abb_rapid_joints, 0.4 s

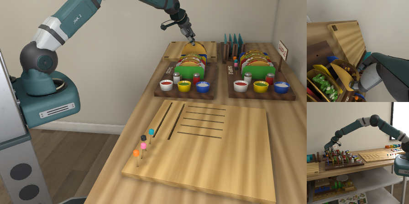R joints -8 48 67 22 -46, 806 87 147, 30 -40 -87, 73 68 -5, 18, tips 15 23 124, 15 69 125, 7 43 69. Torso joints 618. Base. Camera -63 -893 495, 47 75 -46, 83 -55 -6
MoveAbsJ [-7.7,47.6,66.6,22.1,-45.9], vmax, fine, tool0;
g_MoveTo 18.0;
Set_thumb [14.9,22.9,124.4];
Set_index [14.9,68.5,125.5];
Set_middle [6.5,43.3,68.8];
Set_torso [617.8];
Set_base [0.0,0.0,0.0];

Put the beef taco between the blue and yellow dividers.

MoveAbsJ [-7.8,47.9,67.7,20.1,-47.2], vmax, fine, tool0;
g_MoveTo 3.0;
Set_thumb [14.9,27.1,123.2];
Set_index [16.1,64.1,124.8];
Set_middle [6.4,43.3,69.2];
